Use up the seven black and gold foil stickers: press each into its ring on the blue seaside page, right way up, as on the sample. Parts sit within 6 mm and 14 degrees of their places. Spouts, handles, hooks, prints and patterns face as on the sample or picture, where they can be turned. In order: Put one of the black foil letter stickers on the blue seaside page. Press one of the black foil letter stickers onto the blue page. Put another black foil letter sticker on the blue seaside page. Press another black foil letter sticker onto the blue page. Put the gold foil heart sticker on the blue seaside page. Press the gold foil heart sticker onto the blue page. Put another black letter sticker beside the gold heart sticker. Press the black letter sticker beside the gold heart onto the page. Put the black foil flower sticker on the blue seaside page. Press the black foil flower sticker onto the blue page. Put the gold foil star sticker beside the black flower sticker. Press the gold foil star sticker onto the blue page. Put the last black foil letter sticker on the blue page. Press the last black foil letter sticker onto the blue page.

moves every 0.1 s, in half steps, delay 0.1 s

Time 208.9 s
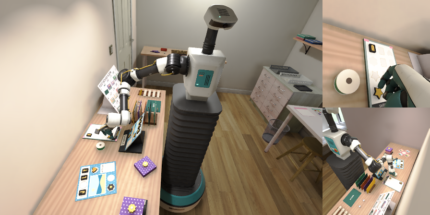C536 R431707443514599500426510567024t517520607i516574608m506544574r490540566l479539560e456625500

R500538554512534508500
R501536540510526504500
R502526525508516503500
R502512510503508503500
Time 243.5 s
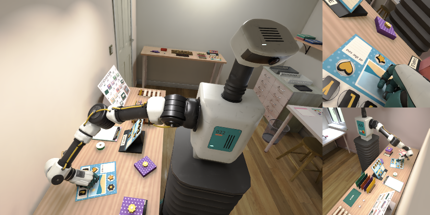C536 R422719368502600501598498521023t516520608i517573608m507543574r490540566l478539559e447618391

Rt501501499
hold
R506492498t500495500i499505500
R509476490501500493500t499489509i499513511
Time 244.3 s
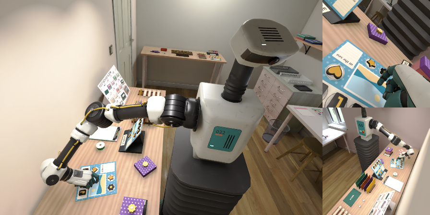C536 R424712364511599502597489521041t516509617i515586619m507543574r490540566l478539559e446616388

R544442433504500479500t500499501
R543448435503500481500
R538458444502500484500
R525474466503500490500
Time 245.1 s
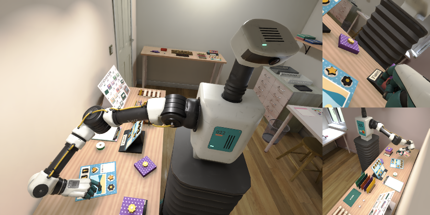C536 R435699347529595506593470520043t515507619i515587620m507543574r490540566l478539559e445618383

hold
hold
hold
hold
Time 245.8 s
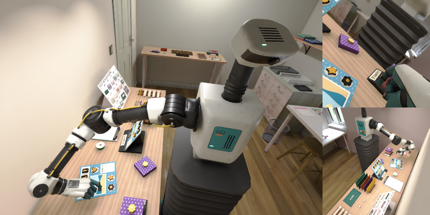C536 R435699347529595506593470520043t515507619i515587620m507543574r490540566l478539559e445618383

done
